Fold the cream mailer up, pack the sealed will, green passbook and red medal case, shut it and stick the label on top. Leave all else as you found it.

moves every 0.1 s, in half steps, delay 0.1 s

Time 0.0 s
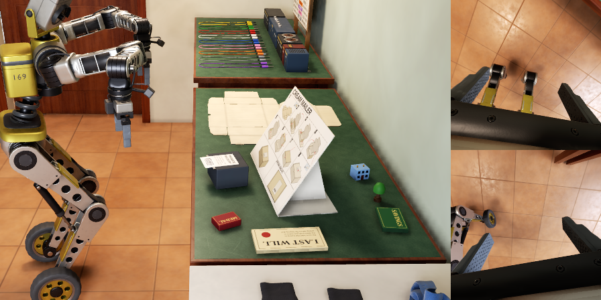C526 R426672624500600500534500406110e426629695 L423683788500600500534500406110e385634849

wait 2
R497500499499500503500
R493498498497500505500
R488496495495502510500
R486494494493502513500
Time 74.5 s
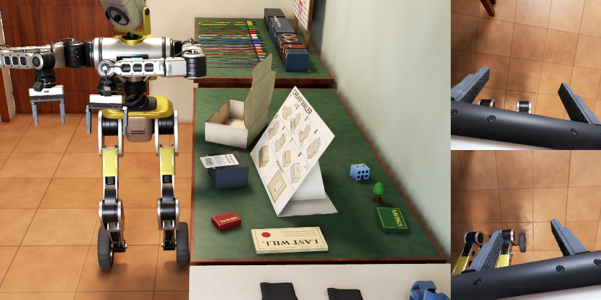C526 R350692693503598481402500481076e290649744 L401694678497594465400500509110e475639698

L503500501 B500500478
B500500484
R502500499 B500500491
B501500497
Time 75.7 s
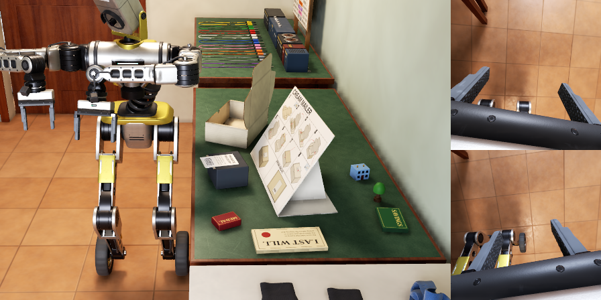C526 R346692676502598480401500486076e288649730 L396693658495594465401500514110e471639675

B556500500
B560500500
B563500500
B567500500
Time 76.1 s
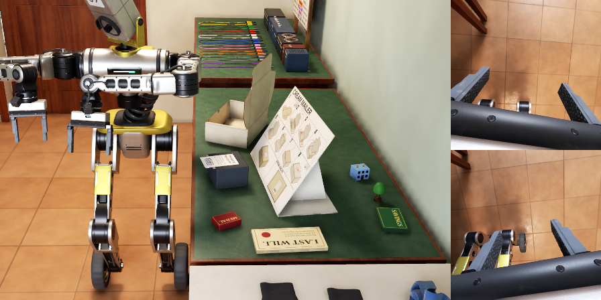C526 R346692651502598480401500486076e288649705 L396693633495594465401500514110e471639649

B570500500
B572500500
B573500500
B574500500
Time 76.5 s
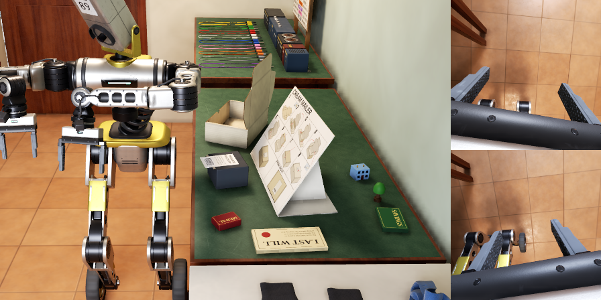C526 R346692620502598480401500486076e288649674 L396694602495594465401500514110e471639619

B574500500
B573500500
B571500500
B569500500
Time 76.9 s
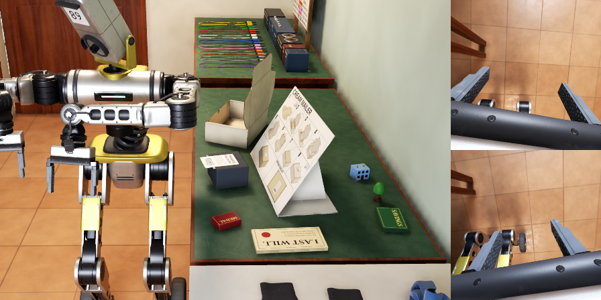C526 R346692589502598481401500486076e288649643 L396694571495594465401500514110e471639588

B566500500
B563500500
B559501501
B555501501
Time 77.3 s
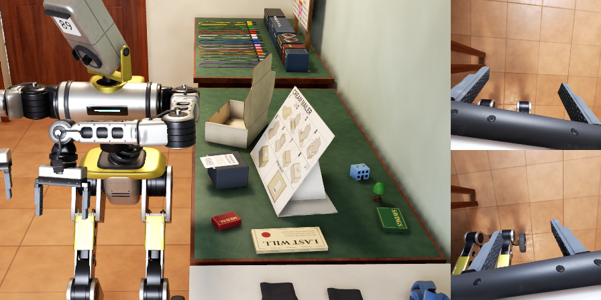C526 R346692562502598481401500486076e288649616 L396694544496594465401500514110e471639561

B550500500
B544499500
B538500500
B531500500
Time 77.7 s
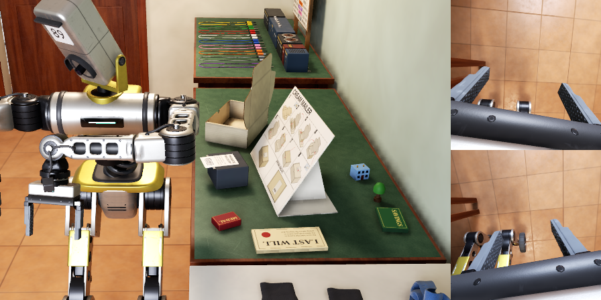C526 R346692542502598481401500486076e288649596 L396694524496594465401500513110e471639541

B525500500
B518500500
B511500500
hold
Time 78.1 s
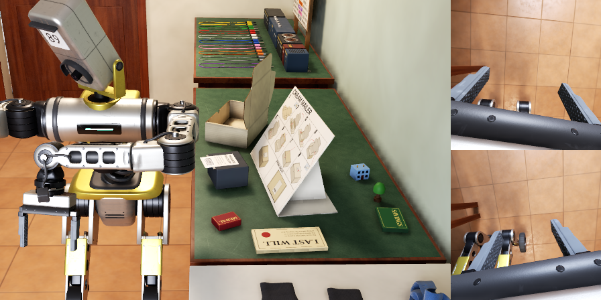C526 R346692534502598481401500486076e288649588 L396694516496594465401500513110e471639533

B500500504
B500500511
B500500520
L502500499 B500500528
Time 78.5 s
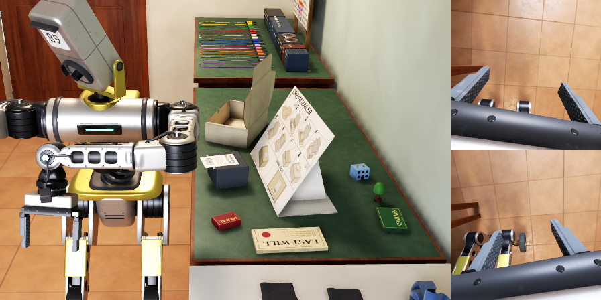C526 R349692532503598481402500483076e289649584 L399694515497594465401500510110e473639535

B500500535
R502500499 B501500542
L502502499 B501500549
R502500499500498500500 B500500555
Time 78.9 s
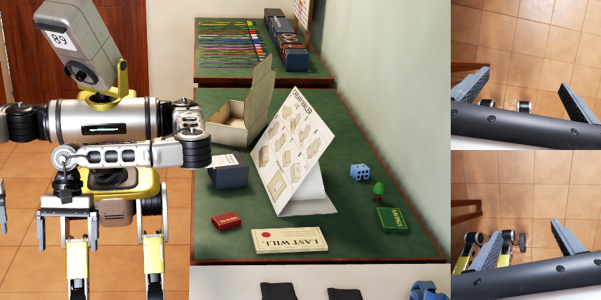C526 R360692524505598481404500471076e294649568 L412694514501594465400500498110e484639542

B500500561
B500500567
B500500571
B500500575
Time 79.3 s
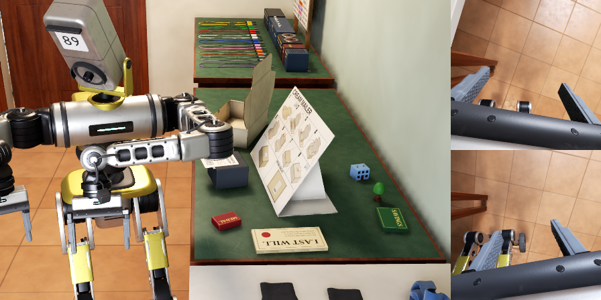C526 R380692515509598483412500452076e306649546 L433694515508594466402500479110e497639557

L501498502500498500500 B500500579
B500500582
R502500500 L502500500 B500500583
B500500584
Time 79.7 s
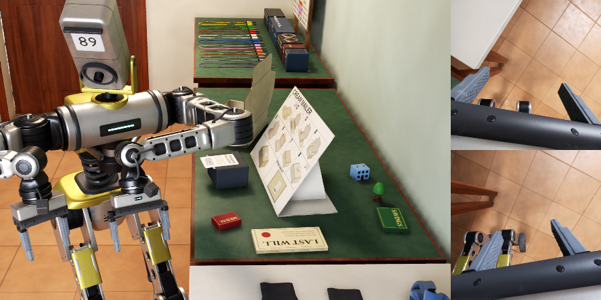C526 R406692510513598485426500432076e327649522 L457693523516594469410500456110e510639578

B500500585
B500500585
B500500584
B500500583
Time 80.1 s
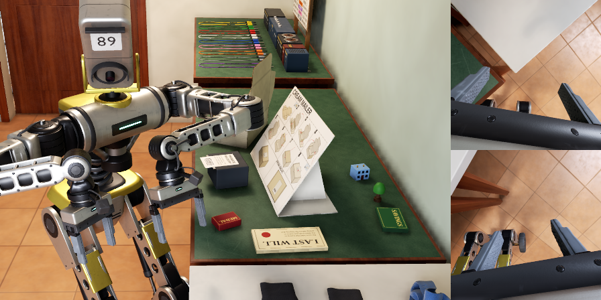C526 R433692511516598489445500416076e354649503 L480694536523594474424500435110e517639603

B500500580
B500500576
B500500572
B500500568
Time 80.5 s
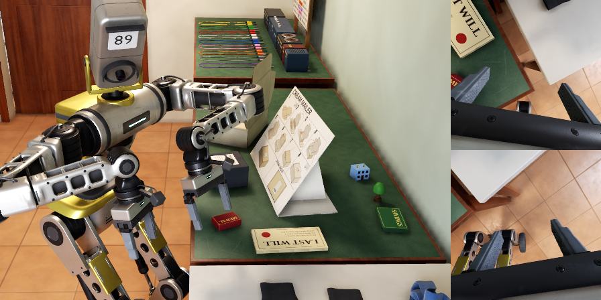C526 R458692517518598493466500406076e383649492 L497694553528594480441500419110e518639626

B500500564
R498500499 L498500499 B500500558
B500500551
B500500544
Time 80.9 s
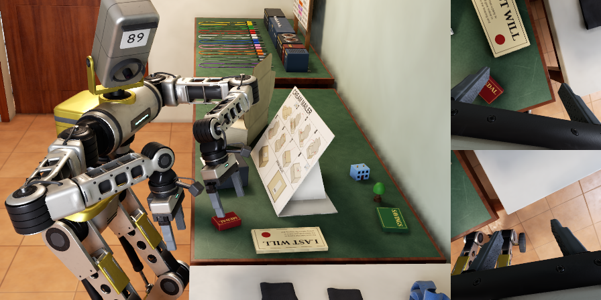C526 R474692526519598496483500401076e405649488 L507694568532594485456500410110e515639644

B500500537
B500500530
B500500523
R498500499 L500500497 B500500515
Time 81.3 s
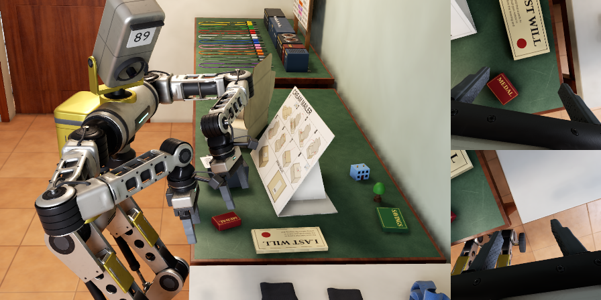C526 R483692532519598498492500400076e417649487 L512694577533594488465500406110e512639653

L500500497500502500500 B500500507
R498500499
hold
hold
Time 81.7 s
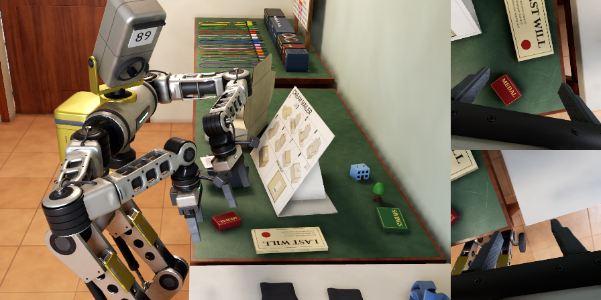C526 R484692533520598498493500400076e419649487 L512694578533594488465500406110e512639654

hold
L542518488500484497500
L582536475498468496500
L603544469498462496500
L604540471498460493500
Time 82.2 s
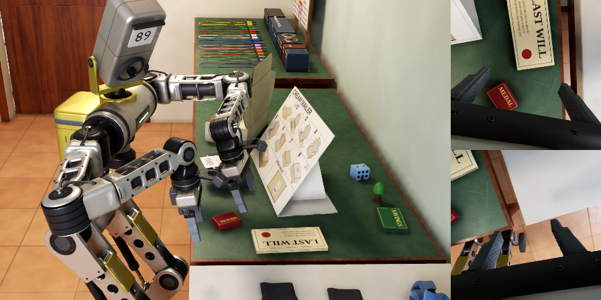C526 R484692533520598498493500400076e419649487 L523699574536593493479500402110e511644649

L601538471498460493500e480522441
L593534472500464494500
L560520483500478494500
L522508493500492497500
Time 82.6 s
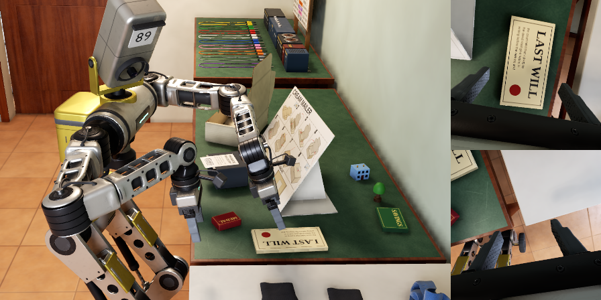C526 R484692533520598498493500400076e419649487 L543706569540592503506501400110e506648637

hold
hold
L507530501
L514560502
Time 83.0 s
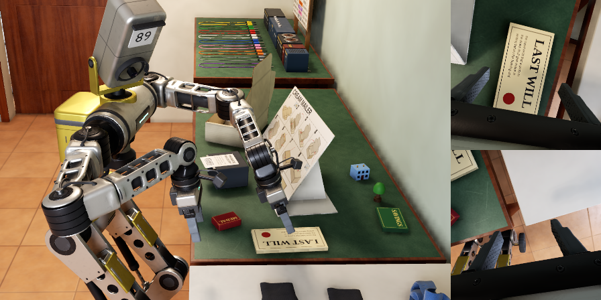C526 R484692533520598498493500400076e419649488 L544707568540591503508500400110e506650636

L514572502
L513562500
L510546501
L507534501
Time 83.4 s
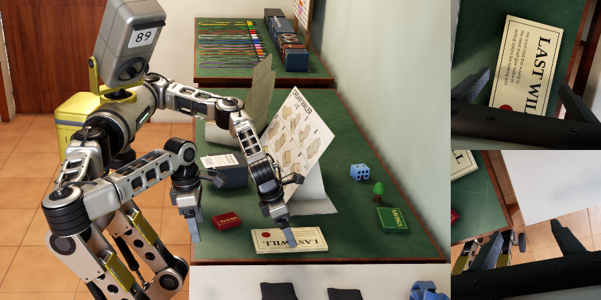C526 R484692533520598498493500400076e419649487 L547721569540591503508500400110e505658635

L504518501
hold
hold
L500500500500500500480
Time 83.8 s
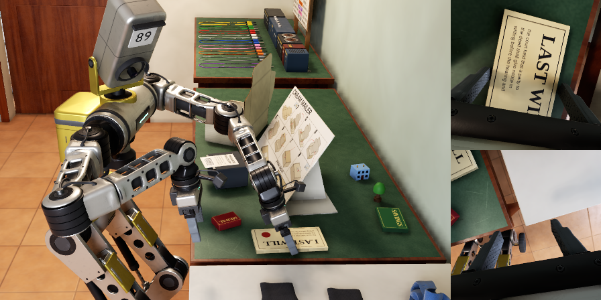C526 R484692533520598498493500400076e419649488 L548724569540591503507500400110e505659634

hold
hold
hold
L498494499
L498462499
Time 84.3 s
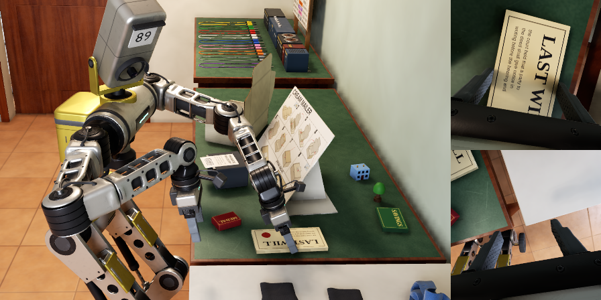C526 R484692533520598498493500400076e419649488 L548724569540591503508500400098e505659634

L497426503498502499490e514454515
L484410518500512497500e526438543
R502502507500498500500 L469414534500522497500
R511510539500492503500 L457422550500530497500
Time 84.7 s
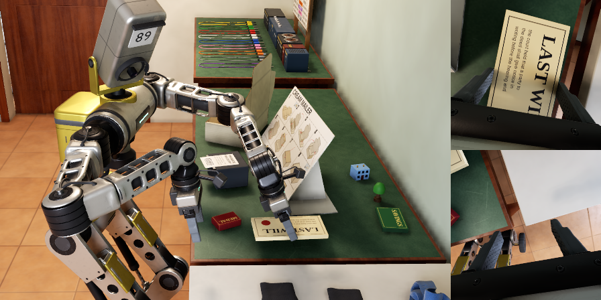C526 R484692533520598498494500400076e419648487 L546709571542591500501500400097e509648643

R523518572500484506500 L451430563501534496500
R531522590499480507500 L450436570500536497500
R532524591501478508500 L452440575500534497500e509458603
R531526590499478510500 L457444581501530498500e501462603
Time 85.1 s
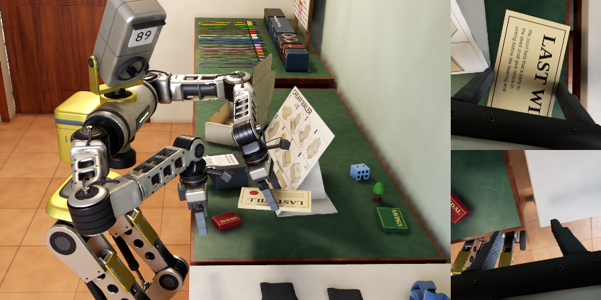C526 R489695548516599500506499400076e440650491 L536695584543589489477499403097e514639665

R529526589498476509500 L463448587502526501500e492468604
R531524590499476507500 L469450592500522503500
R531522590501476508500e591504560 L475452594500518503500
R531522590498474509500 L479454595503514503500
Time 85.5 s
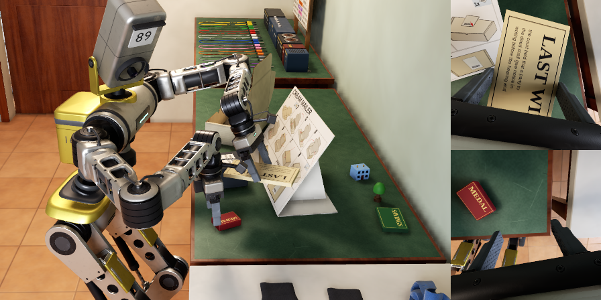C526 R495701567508600502523500403076e462651503 L528683603541589481459499409097e511634688

R529520589498474509500 L483454599505510504500
R529522589498474509500 L486456599502508504500
R527524582496476507500 L488456600502508504500
R517516551499486504500 L489456602e442498592
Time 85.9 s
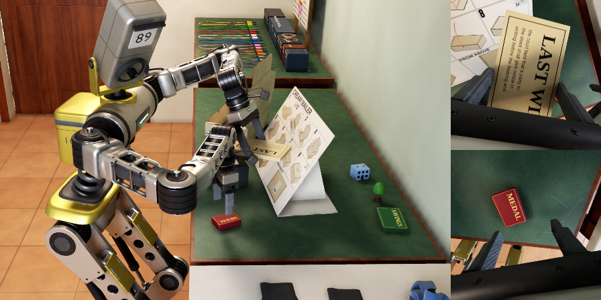C526 R502706586501600500541500409076e478653520 L524674623537590479452499412097e502634709

L489456602503504503500e437500586
R501500498501500498500 L489456599e434508580
L489456599502502501500
L489454602502502501500
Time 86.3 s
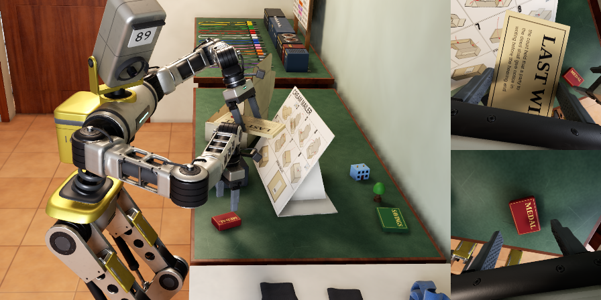C526 R503707590500600500545500410076e479653522 L522665644536591479450500413097e488635726

L487458595
L493474560
hold
L502498501
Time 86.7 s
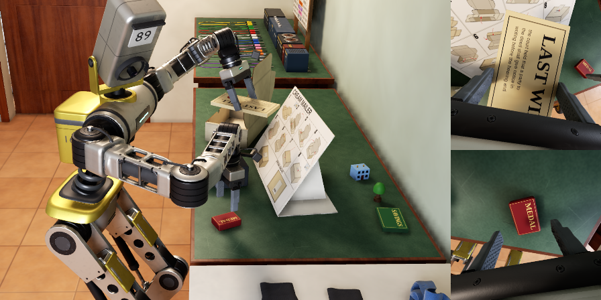C526 R503707590500600500545500410076e479653522 L520658660535591479449500414097e479638733

hold
R499504502
R500532500
R500560500
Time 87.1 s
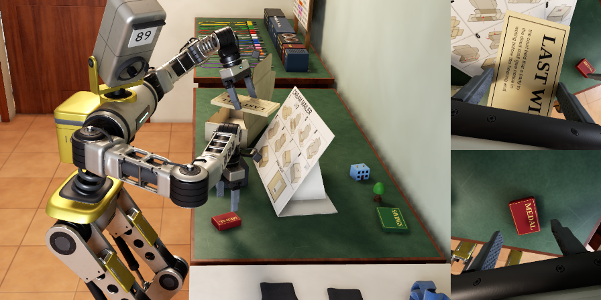C526 R503708590500600500544500410076e479655522 L520658660535591480449500414097e479638733

R499570502
R499562502500498500500
R500548500
R500534500
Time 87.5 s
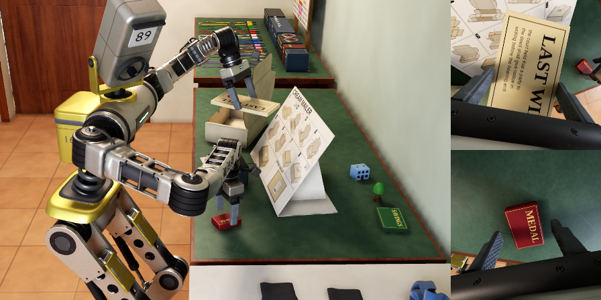C526 R503722590500600500545500411076e478661523 L520658660535591480449500414097e479638733

R500518500
R500506500
R500500500
hold
R500500500500500500466
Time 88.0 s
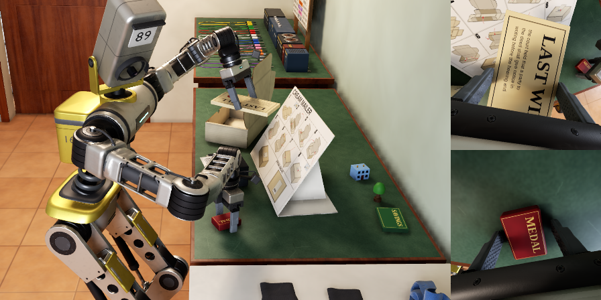C526 R503725590500600500545500411076e478663523 L520658660535591480449500414097e479638733

hold
hold
hold
R500496500 L506502500
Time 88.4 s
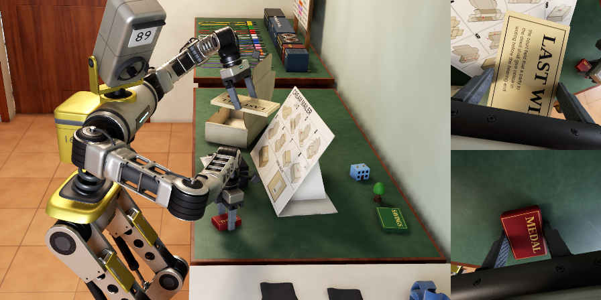C526 R503725590500600500545500411051e478663523 L520658660535591480449500414097e479638733

R500478500 L538518493498494499500
R500456500 L563530494497484497500
R500448500 L533524520498474499500
R500450500 L480506551501466498500
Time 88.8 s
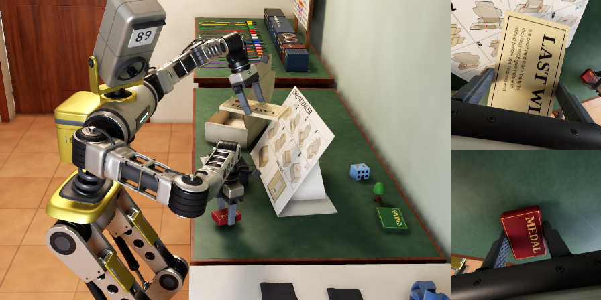C526 R503718590500600500545500411051e479659522 L528663661537591483458500409097e481639732

R499466502 L440488573500462500500
L427484579500464503500
R500500500 L424484582502464504500
L424486585502462504500
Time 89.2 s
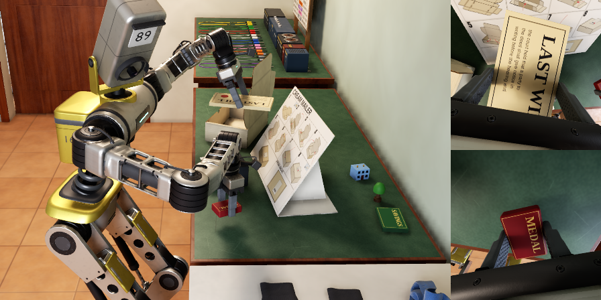C526 R503714590500600500545500411051e479657522 L514660677540591493484500401097e467643739

L429490589502462504500
L436494587500464503500
L453496570500470503500
L470500553500476503500
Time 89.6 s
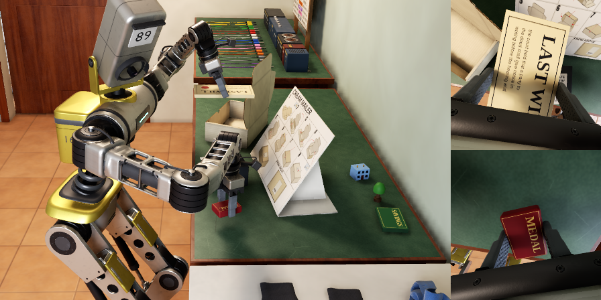C526 R503714590500600500545500411051e479657522 L501658694539592503510499400097e453650744

Re502500501 L479500546500480503500e456506505
L481500544500480503500e449498507
L479506556500474503500e435498505
L483512572500466500500e418498501
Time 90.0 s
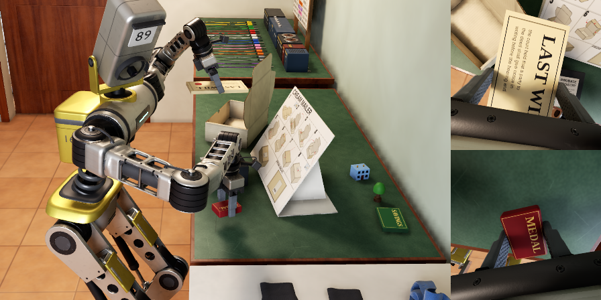C526 R503714590500600500545500411051e479657522 L497659704536593510526500403097e441651745

L491518582500462500500e413494497
Re500500500 L501522582500462500500e421480490
L512528579501462498500e432466487
L521532576501460498500e451462490
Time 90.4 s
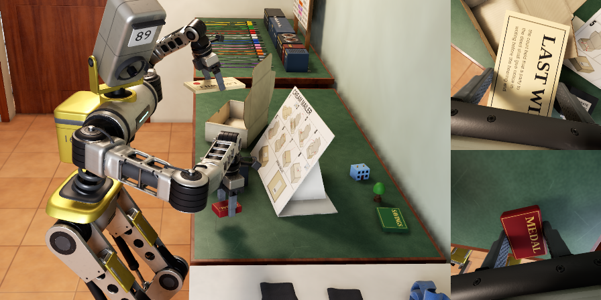C526 R503714590500600500545500411051e479657522 L497664722532593519552500415097e424647743

L530538576501460498500e482468493
L538544575501462498500
L544552575503462497500
L549556571503462497500
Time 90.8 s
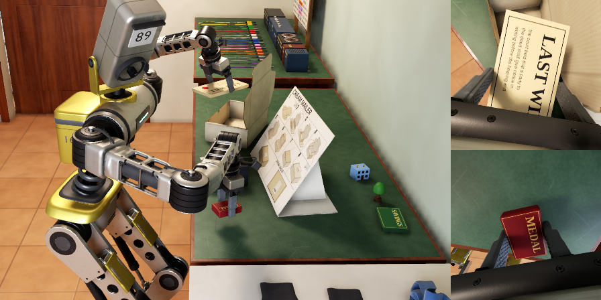C526 R503714590500600500545500411051e479657522 L504673738526592529574500433097e424642743

L553564567501462498500
L554572563501464498500
L551582554503470497500
L546590542503476497500
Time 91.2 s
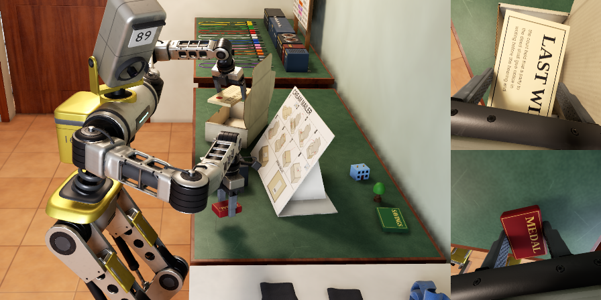C526 R503714590500600500545500411051e479657522 L515688752518592536589500455097e434642744

L530598526501484498500
L515602510
L504602501500498500500
L502602494
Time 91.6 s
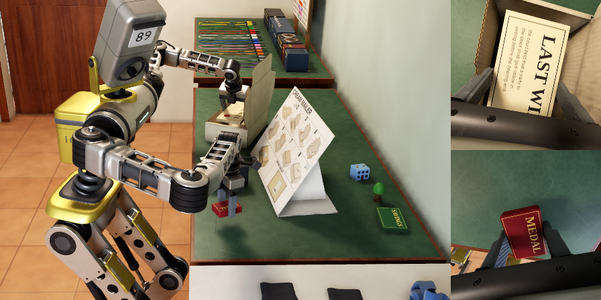C526 R503714590500600500545500411051e479657522 L519709756516591538592500462097e441643745

L501586496
L500560497
L500532497
hold
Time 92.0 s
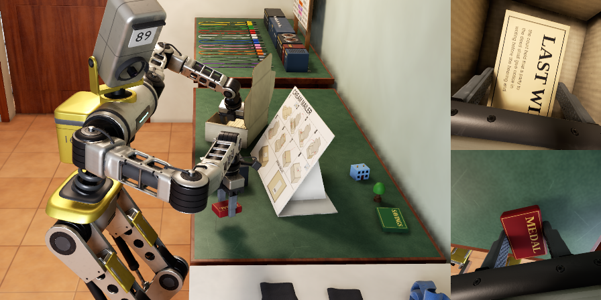C526 R503714590500600500545500411051e479657522 L519723755516591538592500461097e445644745

hold
L500500500
L500502500500500500513
R500490497500508500500
R501478493500518500500 L500498500
R502472491500522500500 L500464500e483502501
